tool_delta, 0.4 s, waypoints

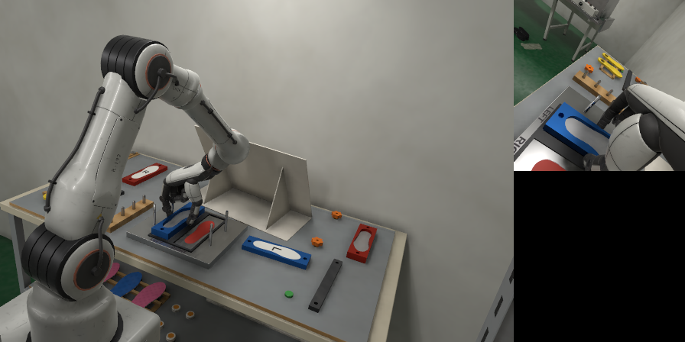R -166 620 1045, -2 100 0, -92 -2 40, 31, tips 21 31 176, 21 103 178, 9 64 89, -14 61 79, -31 60 72. Base. Camera 683, 4 39 92, 99 -11 0

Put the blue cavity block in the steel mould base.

R500500505500499500485t504538489i505463489m500500500r500500500l501500500 B500500500
